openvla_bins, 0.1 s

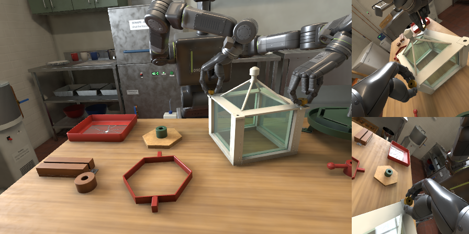R 133 -100 753, 6 92 40, -84 -17 51, 19, tips 16 30 124, 24 64 126, 6 64 125, -10 42 56, -22 42 51. L 372 -51 599, 6 92 39, 100 -7 1, 19, tips 17 -30 124, 24 -64 126, 7 -64 125, -10 -42 56, -22 -42 51. Base. Camera 399, -7 -92 -39

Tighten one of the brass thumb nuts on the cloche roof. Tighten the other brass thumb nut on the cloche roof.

128 128 128 128 128 128 11 128 128 128 128 128 128 128 128 128 128 128 128 128 128 128 128 128 128 128 128 128 12 128 128 128 128 128 128 128 128 128 128 128 128 128 128 128 128 128 128
